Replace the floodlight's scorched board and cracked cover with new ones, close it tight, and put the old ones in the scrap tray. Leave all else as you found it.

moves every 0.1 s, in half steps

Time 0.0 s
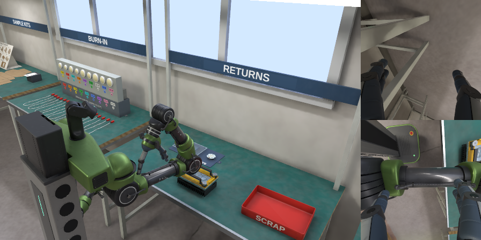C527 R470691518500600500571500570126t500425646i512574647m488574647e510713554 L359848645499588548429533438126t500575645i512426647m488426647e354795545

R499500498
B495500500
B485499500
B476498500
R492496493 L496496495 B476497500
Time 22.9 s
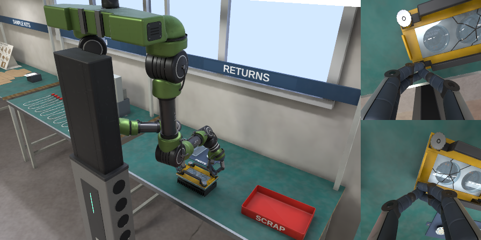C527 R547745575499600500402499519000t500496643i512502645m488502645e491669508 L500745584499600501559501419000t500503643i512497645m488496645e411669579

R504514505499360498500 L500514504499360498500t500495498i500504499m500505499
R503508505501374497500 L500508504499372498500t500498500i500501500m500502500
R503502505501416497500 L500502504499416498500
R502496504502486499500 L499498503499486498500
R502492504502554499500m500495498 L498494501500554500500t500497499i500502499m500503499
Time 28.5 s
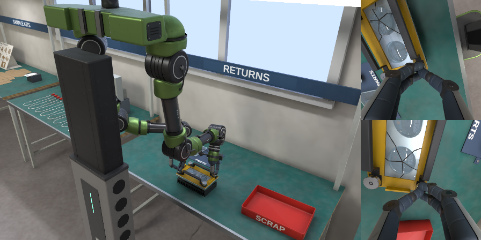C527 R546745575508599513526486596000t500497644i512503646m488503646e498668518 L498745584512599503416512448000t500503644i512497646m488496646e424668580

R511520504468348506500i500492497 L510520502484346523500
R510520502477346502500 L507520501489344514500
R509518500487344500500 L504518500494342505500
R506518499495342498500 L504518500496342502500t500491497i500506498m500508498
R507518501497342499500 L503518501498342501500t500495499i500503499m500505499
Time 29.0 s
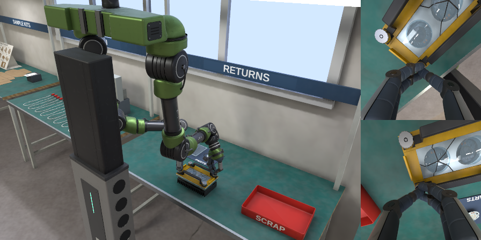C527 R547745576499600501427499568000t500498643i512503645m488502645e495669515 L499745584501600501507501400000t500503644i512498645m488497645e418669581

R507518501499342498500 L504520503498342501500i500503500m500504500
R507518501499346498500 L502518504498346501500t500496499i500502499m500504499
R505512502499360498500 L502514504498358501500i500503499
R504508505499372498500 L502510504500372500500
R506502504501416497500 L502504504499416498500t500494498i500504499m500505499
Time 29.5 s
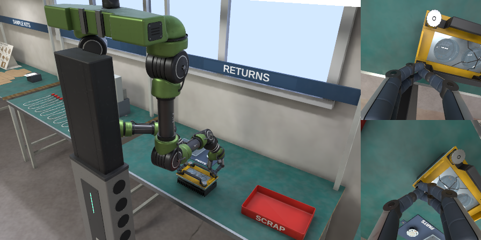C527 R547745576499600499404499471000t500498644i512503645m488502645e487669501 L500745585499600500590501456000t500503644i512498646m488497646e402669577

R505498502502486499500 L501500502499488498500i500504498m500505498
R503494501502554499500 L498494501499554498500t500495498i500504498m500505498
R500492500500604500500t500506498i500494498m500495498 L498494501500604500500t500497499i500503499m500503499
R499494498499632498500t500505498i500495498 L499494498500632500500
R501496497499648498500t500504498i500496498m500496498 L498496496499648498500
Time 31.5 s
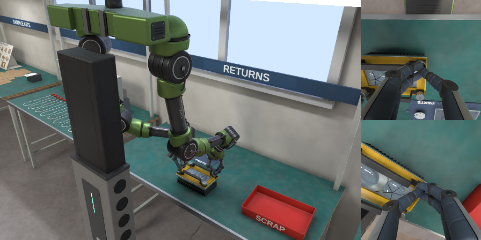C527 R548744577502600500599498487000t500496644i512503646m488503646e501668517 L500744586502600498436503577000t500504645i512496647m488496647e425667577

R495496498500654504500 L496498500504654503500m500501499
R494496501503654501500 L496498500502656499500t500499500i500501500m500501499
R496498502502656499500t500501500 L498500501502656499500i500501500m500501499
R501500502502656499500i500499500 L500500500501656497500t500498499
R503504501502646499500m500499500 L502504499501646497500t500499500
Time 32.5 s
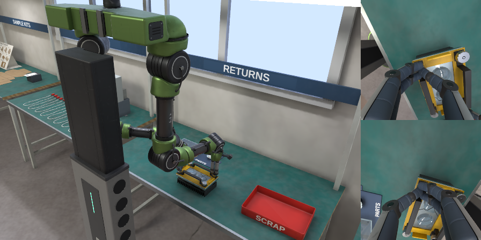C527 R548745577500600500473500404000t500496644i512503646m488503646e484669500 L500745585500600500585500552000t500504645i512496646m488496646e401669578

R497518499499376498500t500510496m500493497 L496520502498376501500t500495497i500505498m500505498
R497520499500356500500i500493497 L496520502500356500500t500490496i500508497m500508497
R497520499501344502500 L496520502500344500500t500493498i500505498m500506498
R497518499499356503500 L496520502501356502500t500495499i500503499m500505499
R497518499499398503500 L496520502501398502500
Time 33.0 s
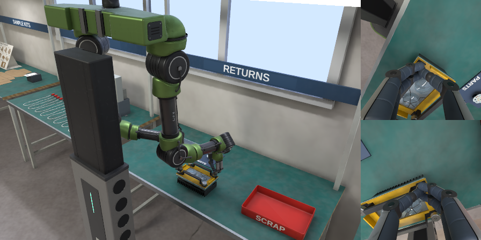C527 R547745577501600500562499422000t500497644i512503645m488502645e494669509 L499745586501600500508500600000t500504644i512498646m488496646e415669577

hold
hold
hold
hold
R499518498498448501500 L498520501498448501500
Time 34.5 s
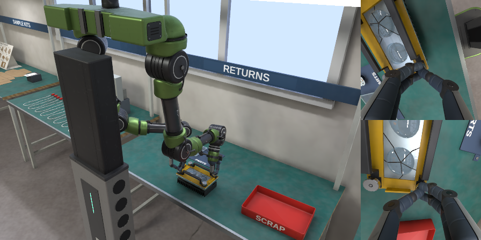C527 R546745575509599514530484594000t500498643i512503645m488503645e498668517 L498745584513599504413513452000t500503644i512497646m488496646e424668580

R511518504464348508500t500504499i500494499m500495499 L507520501483346526500
R508518503475346503500t500502500i500496500m500497500 L504520500487344515500
R507518501484344499500t500503499m500497499 L503520501491342509500t500494498i500505498m500505498
R506518499494342496500 L502520499495342503500t500496499i500504499m500504499
R506518499496342497500t500505499i500496499m500497499 L502520499496340502500
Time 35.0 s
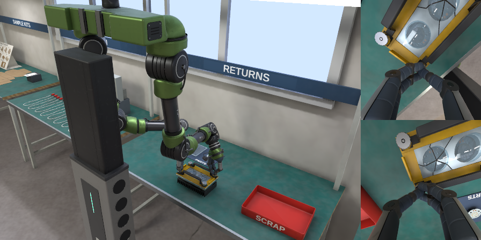C527 R547745576499600501430499572000t500497644i512502645m488501645e495669515 L499745585501600501503501400000t500503644i512497646m488497646e418669581

R507518501497342499500t500506497i500495498m500496498 L503520501498342501500
R507518501497344499500t500507497i500494498m500495498 L501520502498344501500
R506514504499356498500t500507497m500494498 L501516502497356499500t500496499
R506508504501368497500i500493498m500494498 L501510502497370499500
R506504504501402497500 L501506502497402499500
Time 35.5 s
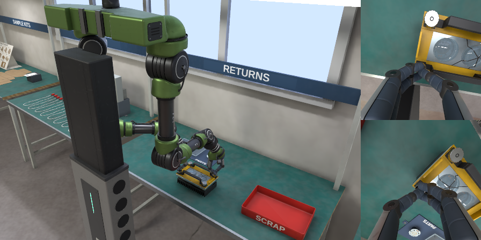C527 R547745576499600500403499475000t500498644i512503645m488502645e487669501 L500744585499600501588501453000t500503644i512497646m488497646e403669577

R505498502501472497500 L501500502497472499500
R504494503499544498500t500506497i500494498m500495498 L500496500497542499500
R502492499499600498500t500505498i500495498m500496498 L499494498497600499500t500499500i500501500m500502500
R501494497499632498500t500504498i500496498 L498494496498632501500t500499500m500501500
R500496496499648498500 L498494496497648499500t500500499i500501500
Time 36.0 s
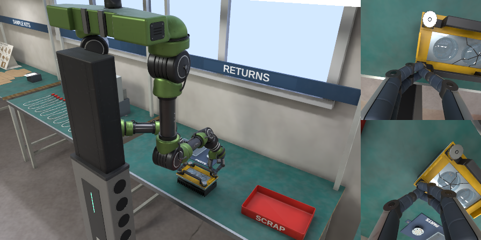C527 R548744576499600500400499498000t500497644i512503646m488503646e488669503 L500744585499600501575501434000t500504645i512496647m488496647e405670577

R499498494499654498500 L497496495497654499500t500501500i500500499m500500499
R498498496497656499500t500505498i500495498 L496498497497656499500t500500499m500501499
R496498497497656499500t500503499i500497499m500497499 L496500497498656501500t500496498i500503498m500503498
R496498497504656500500t500500501i500499500m500499500 L495500498500656500500t500493497i500506498m500506498
R495498494513652499500t500499500i500499500m500501500 L493498499505654496500t500491496i500507497m500507497
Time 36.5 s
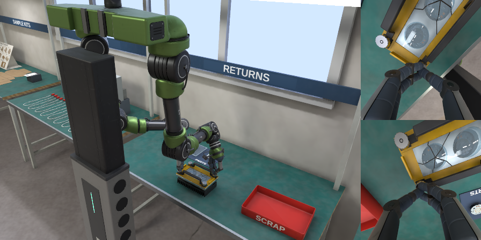C527 R548744576501600502453499588000t500497645i512503646m488503646e497669518 L499744585501600501474501403000t500504644i512497646m488496646e421668581

R491500491523650498500t500499500i500500499 L490498498511652486500t500498499i500502499m500502499
R490500489531650496500t500499500i500500499m500501500 L488500497517650474500t500500501i500501500m500501500
R489500492530652499500t500500499i500499500m500499500 L488500497519650474500
R492498497522652505500t500501500i500499500 L488500499518652483500i500501500m500501500
R496498502507652514500t500501499 L496498502516652501500t500501500i500500499m500500499
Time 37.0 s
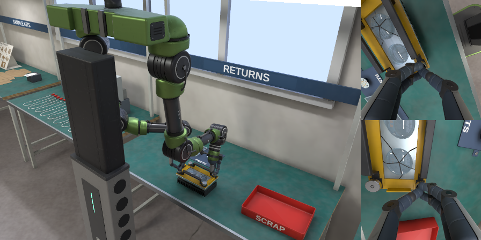C527 R546744575512598515555481581000t500496644i512504646m488503646e497669515 L498744585518598502404518478000t500504645i512496647m488496647e421668579

R501500506495652527500 L503500505516652519500i500499500m500500499
R504500509489650532500t500501500 L509500505514650529500
R505500506489650529500 L508500503512650530500t500499499i500501499m500502499
R502498504492650521500t500501500 L504498500511650524500t500498499i500502499
R497498499497654512500t500500499m500500499 L499498498508652512500
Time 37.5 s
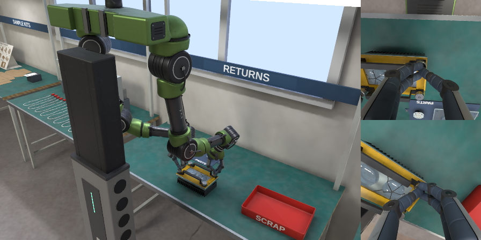C527 R548744577503600501599497489000t500496645i512504646m488503647e501668517 L500744586503600498435503576000t500504645i512496646m488496646e425667577

R493496499501654506500t500499500 L496498500504654505500i500502499m500503499
R494496501501656502500t500500499 L496498500503656501500
R496498502502656499500t500501500i500499499 L498498501502656499500
R501500502502656499500 L500500500501656497500
R503502501502648499500t500501500 L502504499499648498500
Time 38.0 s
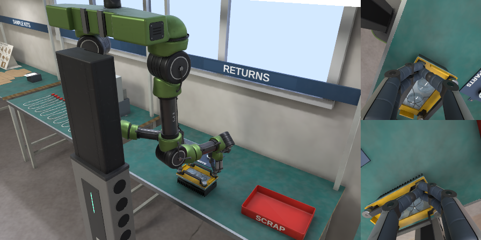C527 R547744576500600499534499406000t500496644i512504646m488504646e489669506 L499744585499600500539501592000t500504645i512496646m488496646e410669577

R503506501501634497500 L502508499498636496500
R500510500501616497500 L502510499498616496500m500502500
R498512501503550496500 L500510500500550496500i500502500
R497512499501478497500t500502499i500498499m500498499 L497514499501478497500t500496499i500504499m500504499
R497516499499414498500t500506497i500495498m500495498 L496516500499414498500t500493497i500506498m500505498
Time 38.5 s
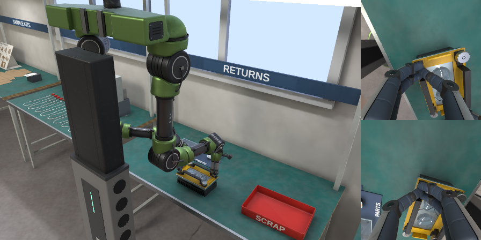C527 R548745577500600500473500404000t500496644i512503646m488504645e484669500 L500744585500600501585500552000t500504645i512497646m488497646e401669578

R497518499498376501500t500508496i500493497m500493497 L496520502498376501500t500494497
R497518499500356500500 L496520502498356501500i500504498m500504498
R497518499501346502500t500508497i500493498m500493498 L496520502501344502500t500493497i500505498m500505498
R496518497501342502500 L496520502501342502500t500491496i500506497m500507497
R496518497499340503500 L496520500501340502500
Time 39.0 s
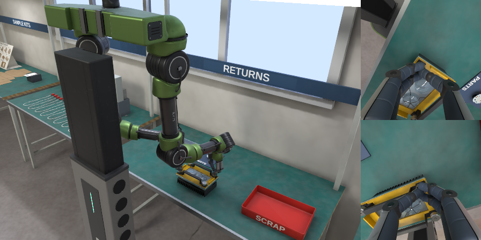C527 R547745576502600500563499422000t500497643i512503645m488502645e494669509 L499745586501600500507500600000t500504644i512498645m488497645e415669577

R496518497498340501500t500506498i500494499m500495499 L496518500498340501500
R496518495499342494500t500503500i500496500m500497500 L493518499495342494500
R495518494503344488500 L491518500491344485500
R494520492509346476500t500504499i500497499m500498499 L490520498486348476500
R495520489509346472500 L490520498485346472500
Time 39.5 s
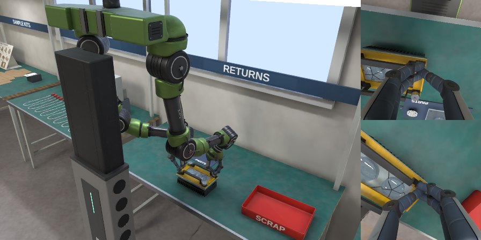C527 R547745576507600505598492520000t500497644i512502646m488501645e501668517 L498745585510600499415509551000t500503643i512498645m488497645e425667577

R498520490505344473500t500505498m500498499 L494520496484346481500
R501520493497358479500t500506498i500495498m500496499 L497520495483358492500
R502520495493402490500t500506498i500494498 L501518497487402500500
R503520496492448497500t500507498i500493498m500494498
Rt500508497i500492497 L500518500495480503500
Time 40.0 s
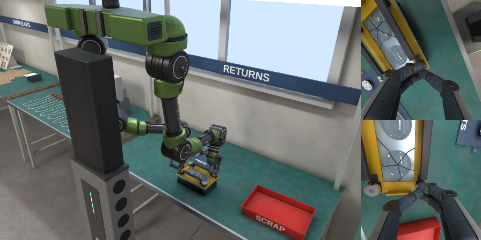C527 R546745575512598516548480585000t500498643i512503646m488502646e497669515 L498745585519598503406519471000t500502643i512498645m488497645e421668579

hold
Rt500507497
R501520497498496501500
R504520498490464502500 L502518499494466511500
R507518501478418504500 L506518499487420524500
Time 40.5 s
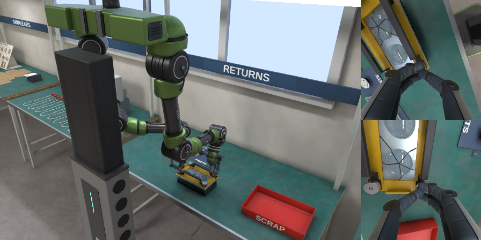C527 R546745575511598516543480588000t500498643i512504645m488502646e497669515 L498745585518598503408518465000t500502643i512497645m488497645e421668579

R508518503468378506500 L509518500483378530500
R509518505463358506500 L509518500481356526500
R508518503470350503500 L506518499484346518500
R507518501480346500500 L504518500489342510500
R506518499490342498500 L503518501493342503500
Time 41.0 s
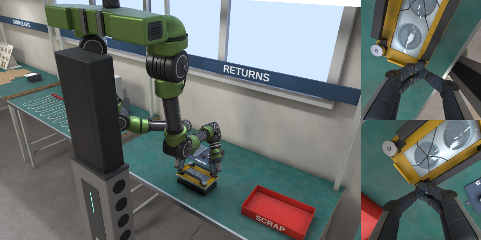C527 R547745576500600502454498589000t500498643i512503645m488501645e497668518 L499745585501600501474502403000t500503643i512498645m488498645e422668582

R506518499495340498500i500493498 L503518501496342502500
R506518499497340499500 L503518501498342501500
R505518502497342499500 L503518501498342501500
R505514502499352498500 L504514503498350501500
R505510502499366498500 L502510504497364499500
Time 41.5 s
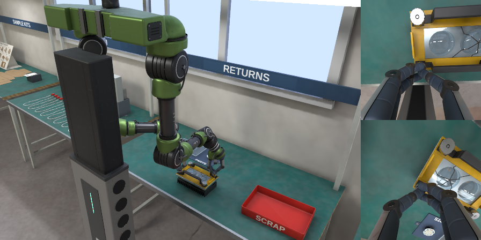C527 R547745576499600500400499498000t500498643i512503645m488501645e489669504 L500745585499600501574501433000t500502643i512498645m488498645e406669577

R506506504501386497500 L502506504497386499500
R505500502499450498500 L501500502499450498500
R504496503499524498500 L501494502499524498500
R502492499499588498500t500506498i500494498m500495498 L500492500498586501500
R501492497499626498500t500504498i500496498m500496498 L499492498498624501500
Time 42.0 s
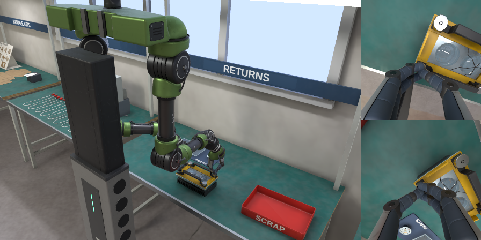C527 R548744576499600500403499474000t500498644i512503646m488502646e487669500 L500744585499600501589501454000t500503644i512498645m488497646e402670577

R500494496499644498500t500503499i500497499m500497499 L497494495497644499500
R500498496499652498500t500502499m500498499 L497496495497654499500
R498498496499656498500t500503499m500497499 L498498496497656499500
R498498496497656499500t500503499m500498499 L497498499498658501500
R496498495503656501500t500501500i500499500m500499500 L496500500500656500500t500494498i500505498m500506498
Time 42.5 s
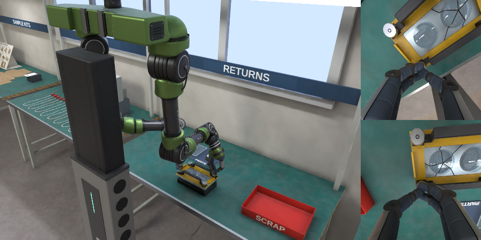C527 R548744576500600501430499571000t500497645i512503646m488503646e494669514 L499743585501600501503501400000t500503644i512498645m488497646e417669580

R495498494511654499500t500499501i500500499m500501500 L493500499503654496500t500500501i500501500m500501500
R492500493521652497500t500498500i500500499 L492500497508652489500i500500501m500501500
R491500491529650495500i500500499m500501500 L489500496514650478500t500501500i500499500m500499500
R489500492531650496500t500499500i500499500 L488500497519650474500t500501500
R491498495526652503500t500501500i500498500m500499500 L488500499518652478500
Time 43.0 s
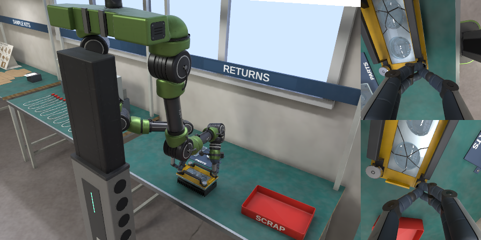C527 R547744575509599513530485594000t500496644i512504646m488504646e497669516 L499744585513599503414513451000t500504645i512496646m488496647e423668580

R494498501515652513500m500499499 L495498503517652494500t500500499i500501500m500501500
R500498504499652525500i500499500 L500500504515652513500t500499499m500501499
R503500507490650531500t500499500m500500499 L506498504515650526500m500502499
R505500506489650532500 L508500503513650532500i500501499
R503498505490650525500t500500499 L507498501512650525500
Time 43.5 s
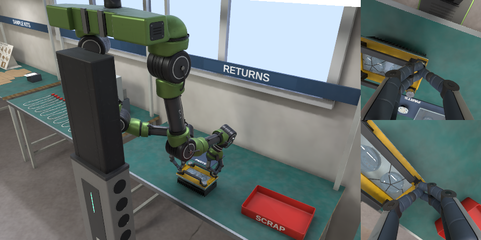C527 R547744576506600504598493517000t500496645i512504647m488504646e501668517 L499743586508600498417508555000t500504644i512497646m488496646e425668577

R498498501496652515500i500499499m500499500 L502498499509652515500
R494498501499654507500t500501500 L497498499505654506500
R494498501501656502500t500501500i500499499 L496498500503656501500i500501500
R496498502503656501500 L496498502502656499500
R498498501502656499500 L498500501502656499500
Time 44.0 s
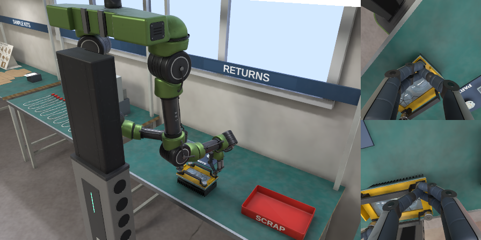C527 R547744576500600499560499420000t500496644i512504646m488503646e493669509 L500743586499600499511501599000t500504644i512496646m488496646e414669577

R501500502502652499500 L500502500499650498500
R503504501501640497500 L502506499499638498500
R502510499501626497500 L501510497498626496500
R500512500503572496500 L501512497500574496500
R498512501503498496500 L498512501500500496500
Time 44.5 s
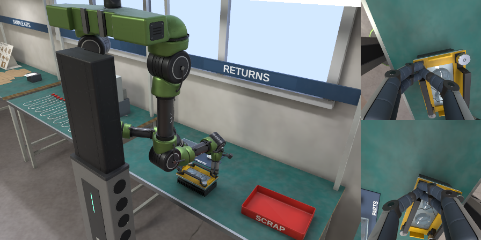C527 R548744577499600499470499405000t500496644i512503646m488504646e484669500 L500744585499600500587501549000t500504644i512496646m488497646e401669578

R496516500501432497500t500504498i500497499m500497499 L498516501499432498500t500495498i500504499m500504499
R497518499499386498500t500505498i500496499m500496499 L498518501498386501500t500491496i500507497m500507497
R497520499498360501500t500506497i500495498m500496498 L498520501498360501500
R497520499498346501500t500507497i500494498m500495498 L496520502500346500500t500492497i500505498m500506498
R496518497499342503500m500495498 L496518502501340502500t500492497i500505498m500506498
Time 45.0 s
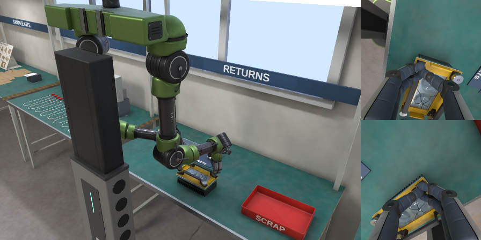C527 R547745577501600499538499408000t500497643i512503645m488502645e490669506 L500744585501600499535501594000t500503644i512498645m488497645e410669577

R496518497499340503500t500508497i500493498m500494498 L496518502501340502500t500491497i500506498m500507498
R498518496499340503500 L496518502499340503500
R497518495500342496500m500494498 L496518500496342495500
R497518495504344489500 L494518501492344488500
R496520491506346480500 L491520500488346479500
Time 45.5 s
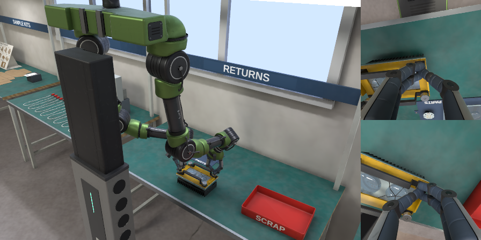C527 R547745576504600502600496493000t500497644i512503645m488502645e501668517 L499744585505600499432504573000t500503644i512499645m488497646e425667577

R496520491509346472500i500493497 L491520500485348474500t500492497i500505498
R498520490506346471500 L492520497485346478500m500506497
R501520493499344478500 L496520497484344490500
R505520496484344490500 L503520496483344510500m500507497
R509518500471344500500 L508518498480346527500
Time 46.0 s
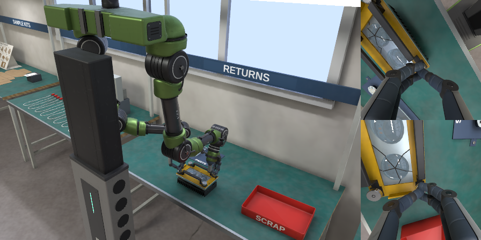C527 R546745575512598516551480583000t500498643i512503645m488502645e497669515 L498744585519598503405519474000t500502643i512498645m488496645e422668579

R511518504465346505500i500493498 L509518500480346532500i500506497
R508518503464348508500 L507518501481346526500
R508518503473346504500i500493498 L504518500488344517500
R506518499482350500500 L503518501491348509500t500492497
R505518497490386498500 L500518500495386503500
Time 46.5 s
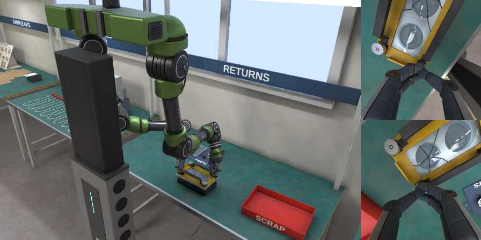C527 R547745576499600502450498587000t500498643i512503645m488501645e497668518 L499744584501600502478502402000t500502644i512498645m488497645e422668581

R505518497495434498500 L500518500496434502500
hold
hold
hold
hold
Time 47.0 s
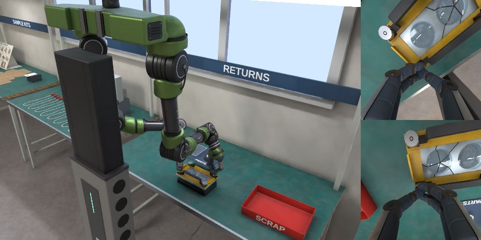C527 R547744576500600500428500569000t500498643i512503645m488502645e495669515 L499744584501600500506500400000t500502644i512498645m488497645e418669581

R505518497500450500500 L500518500499450503500
R506518499500400500500 L501518502499400503500
R506518499500360500500 L501518502498360501500
R505518502499348498500 L501518502500348500500
R505514502499356498500 L501514502498356501500
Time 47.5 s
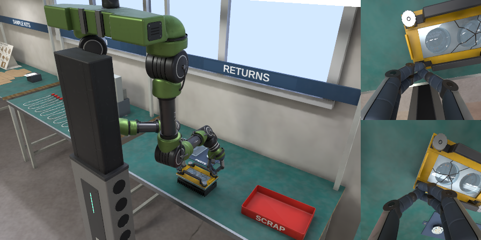C527 R547744576499600501401499513000t500498643i512503645m488502645e490669505 L500744585500600501564501423000t500502644i512498645m488497645e408669578

R505508502498366496500 L499510503498368501500
R506502504498404496500 L501504502497404499500
R505498502501478497500 L500498500497478499500t500493497i500506498
R503494501499550498500 L499494498497548499500t500494497i500505498m500506498
R501492497500604500500t500506498i500494498m500495498 L497494499498604501500t500496498i500504498m500505498
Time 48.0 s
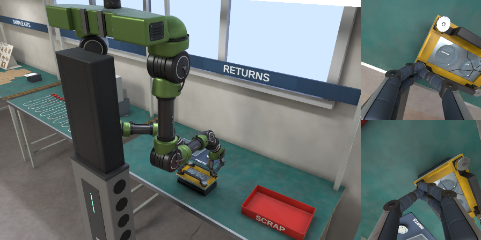C527 R548744576499600500406499466000t500498644i512503646m488502646e486669500 L500744585499600500592501461000t500502644i512497646m488497646e401670577

R500494496499632498500t500505498i500495498m500496498 L496494497500634500500t500497499i500504499m500504499
R501496497499648498500t500504498i500496498 L498496496499650498500t500496498m500504498
R498498496499654498500t500502499i500497499m500498499 L497498495497656499500t500496498
R498498496499656498500t500503499m500497499 L498498496497656499500t500498499i500502499m500503499
R496498497497656499500t500502499i500498499m500498499 L497498499498656501500
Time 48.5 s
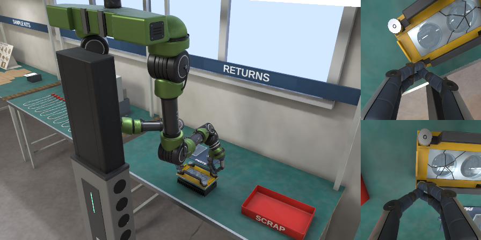C527 R548744576500600501421499561000t500497644i512503646m488503646e493669512 L499743585500600501516501401000t500503644i512497646m488497646e415669580

R496498495504656500500t500499500i500499499m500499500 L496498500501654497500i500503499
R495498494515654499500i500500499m500501500 L493498499504654494500t500500501i500501500m500501500
R491504491525652497500 L490504498511652486500i500500499
R491512491531646496500i500499500m500500499 L488512497518646476500t500501500i500499500m500499500
R492516493517582499500t500501500m500499500 L489516496510582484500t500502500i500499500
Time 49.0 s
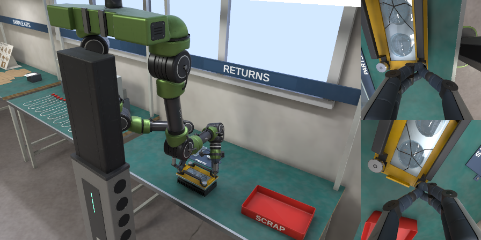C527 R547744575507599511518488598000t500496644i512504646m488504646e498668517 L499744585510599502420509440000t500504645i512496646m488496647e424668580

R499516498496490502500t500501500i500498500 L496518497498490505500t500501500
R502518504476408505500t500505498i500495498m500495498 L504518500490408520500t500497499i500504499m500504499
R505520506468364506500t500507497i500493497m500493497 L508520503485364525500t500493497i500508497m500508497
R504520505473350504500i500492497m500493497 L504520500488348517500
R504520500483344501500t500508496m500493497 L502520499491344509500i500505498m500507498
